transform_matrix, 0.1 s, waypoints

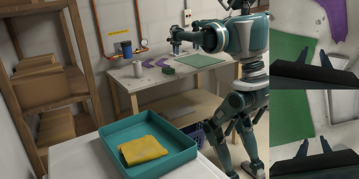R 636 -103 943, 3 1 -100, 100 0 3, 40. L 634 110 942, 4 1 -100, 100 1 4, 40. Base. Camera -943 1072 1390, 88 -29 -38, -37 -92 -14
right matrix: -0.001 0.999 0.034 0.636 1.000 0.000 0.006 -0.103 0.006 0.034 -0.999 0.943; gripper: 0.040
left matrix: -0.009 0.999 0.036 0.634 1.000 0.009 0.012 0.110 0.012 0.036 -0.999 0.942; gripper: 0.040
base: 0.000 0.000 0.000

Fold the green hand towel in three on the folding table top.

right matrix: 0.007 1.000 0.002 0.637 0.995 -0.007 0.096 -0.095 0.096 0.001 -0.995 0.930
left matrix: -0.010 1.000 0.011 0.634 0.996 0.011 -0.084 0.110 -0.084 0.010 -0.996 0.930
